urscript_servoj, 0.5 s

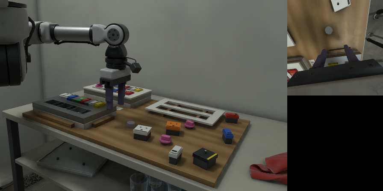R joints -72 95 84 131 82 92 16, 597 36 89, 0 0 -100, -97 -24 0, 57. Torso joints 634. Base. Camera 70 -532 339, 73 62 -27, 66 -75 5
servoj([-1.2497, 1.6547, 1.4612, 2.2908, 1.4387, 1.6008, 0.2807])
rq_move(124)
set_torso([0.634])
set_base([0.000, 0.000, 0.0000])

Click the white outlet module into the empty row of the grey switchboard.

servoj([-0.9091, 1.6837, 1.4803, 2.2944, 1.4260, 1.5643, -0.1835])
set_base([0.000, 0.000, -0.0001])
